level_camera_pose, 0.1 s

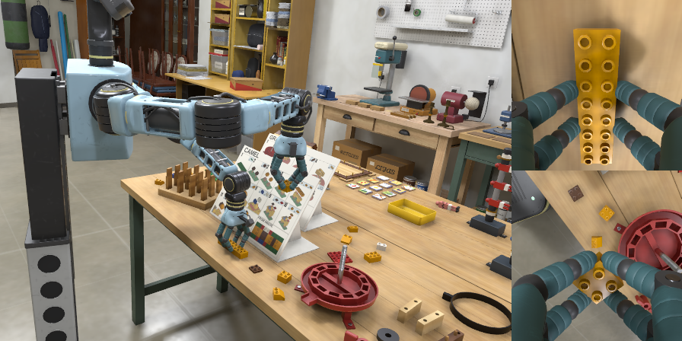R 114 400 1076, 0 100 0, 100 0 7, 2, tips 19 -7 131, 19 11 130, -19 13 131, -19 -12 130. L -25 699 1254, 0 100 0, -78 0 -63, 25, tips 19 21 130, 19 -21 131, -19 -21 131, -19 21 131. Base. Camera 1501, 2 33 94, 100 -7 0
R528600519500600500600500507002t500500500i500500500m500500500r500500500 L494675564500600500422500437025t500500500i500500500m500500500r500500500 B500500500

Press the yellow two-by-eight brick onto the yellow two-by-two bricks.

R528600519500600500600500507000t499510495i503484493m503478488r503521489 L494674564500600500422500437011t500480492i500531485m500531485r500470485
